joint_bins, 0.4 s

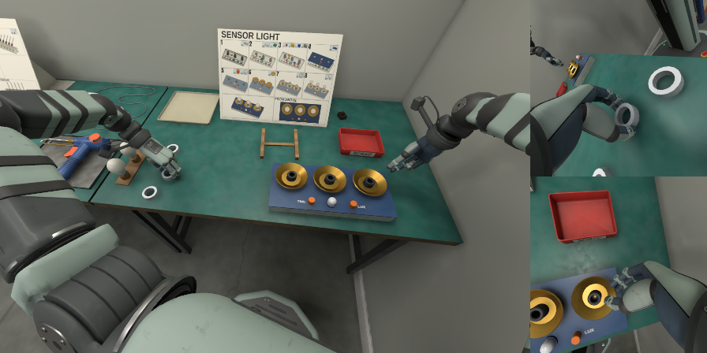R joints 129 6 7 70 -2 -58 45, 579 -159 102, -42 55 -72, 58 -45 -68, 15, tips 12 25 104, 20 53 105, 5 53 105, -8 34 56. L joints 149 58 -11 84 24 -66 -150, 376 464 14, 1 0 -100, 0 100 0, 36, tips 13 -15 105, 20 -63 105, 5 -63 105, -8 -34 54. Torso joints 622. Base. Head 22 54. Camera 122 29 546, 54 22 -81, 37 -93 0

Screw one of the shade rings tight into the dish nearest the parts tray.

128 128 128 128 128 128 128 49 128 128 128 128 128 128 128 128 128 128 128 128 159 127 137 159 140 147 162 63 128 126 127 128 130 127 128 130 128 128 128 127 128 128 128 128 128 128
